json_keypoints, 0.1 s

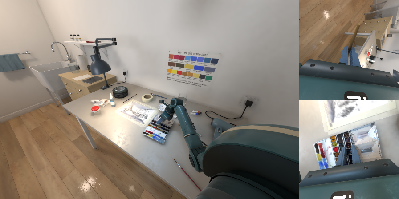R 516 -378 30, 34 33 -88, 44 -88 -16, 16. L 396 395 228, 71 -2 -70, 64 -39 66, 8. Base. Head -31 33. Camera 105 -46 567, 72 -43 -55, -52 -85 0
{"right": {"points": [475.0, -417.0, 135.7, 507.8, -361.6, 32.9, 523.5, -393.4, 27.1]}, "left": {"points": [310.4, 397.6, 312.7, 404.7, 389.2, 237.6, 386.5, 400.2, 218.9]}, "base": [0.0, 0.0, 0.000], "head": [-0.546, 0.579]}

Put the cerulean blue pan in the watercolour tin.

{"right": {"points": [476.7, -417.6, 134.6, 513.4, -369.5, 30.5, 522.2, -387.2, 27.3]}, "left": {"points": [310.5, 397.6, 312.7, 402.1, 390.8, 234.8, 389.3, 398.6, 221.6]}, "base": [0.1, 0.1, 0.000], "head": [-0.548, 0.579]}
